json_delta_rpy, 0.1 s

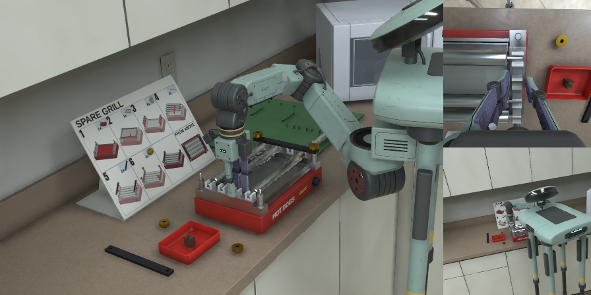R 558 118 109, 0 0 -100, 25 97 0, 28. Base. Camera 32 1466 894, 35 -84 -42, -93 -35 -7

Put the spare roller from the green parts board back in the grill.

{"arm": {"position": {"x": 0.0, "y": 0.0, "z": 6.0}}}
